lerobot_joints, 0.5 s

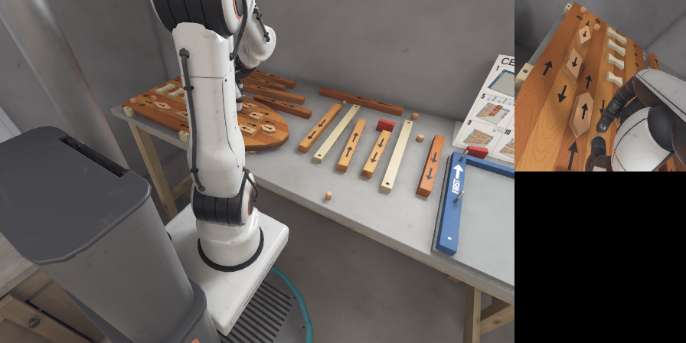R joints -23 -3 123 27 53 -93, 430 284 934, -1 -2 -100, 23 97 -3, 1, tips 24 49 155, 26 79 157, 9 64 89, -14 61 79, -31 59 72. Torso joints 421. Base. Camera -196 -256 1409, 60 41 -69, 55 -83 -1
{"j1.pos": -23.1, "j2.pos": -3.4, "j3.pos": 122.9, "j4.pos": 26.9, "j5.pos": 53.3, "j6.pos": -92.8, "grip.pos": 1, "thumb_x.pos": 24.2, "thumb_y.pos": 49.1, "thumb_z.pos": 155.2, "index_x.pos": 26.2, "index_y.pos": 79.3, "index_z.pos": 157.1, "middle_x.pos": 9.3, "middle_y.pos": 64.2, "middle_z.pos": 89.2, "ring_x.pos": -14.3, "ring_y.pos": 61.0, "ring_z.pos": 79.4, "little_x.pos": -31.3, "little_y.pos": 59.3, "little_z.pos": 72.0, "t1.pos": 420.7, "forward.pos": 0.0, "left.pos": 0.0, "turn_left.pos": 0.0}

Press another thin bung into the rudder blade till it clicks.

{"j1.pos": -34.2, "j2.pos": 8.9, "j3.pos": 109.1, "j4.pos": 26.1, "j5.pos": 42.5, "j6.pos": -73.5, "grip.pos": 0, "thumb_x.pos": 25.4, "thumb_y.pos": 58.9, "thumb_z.pos": 151.0, "index_x.pos": 27.8, "index_y.pos": 70.3, "index_z.pos": 152.0, "middle_x.pos": 9.4, "middle_y.pos": 64.3, "middle_z.pos": 89.2, "ring_x.pos": -14.5, "ring_y.pos": 61.3, "ring_z.pos": 78.9, "little_x.pos": -30.7, "little_y.pos": 59.3, "little_z.pos": 72.1, "t1.pos": 420.6, "forward.pos": 0.1, "left.pos": 0.0, "turn_left.pos": 0.0}
